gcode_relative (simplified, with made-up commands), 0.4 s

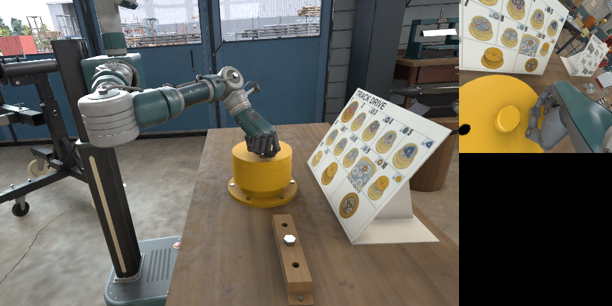R 468 -379 132, 0 1 -100, 64 -77 -1, 8, tips 19 30 107, 18 63 108, 6 44 65, -10 41 58, -21 41 53. Base. Camera 306 -1056 453, 10 91 -40, 99 -13 -6

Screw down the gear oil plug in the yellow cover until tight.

G91 G1 X-0.7 Y1.6 Z-0.2 A-0.1 B-0.1 C-16.1 S8.6
M100 (thumb) -2.4 -26.4 15.5
M100 (index) -6.3 26.2 18.2
M100 (middle) 0.0 0.0 0.9
M100 (little) -0.3 -0.1 1.3
M100 (base) -0.2 -0.1 0.0
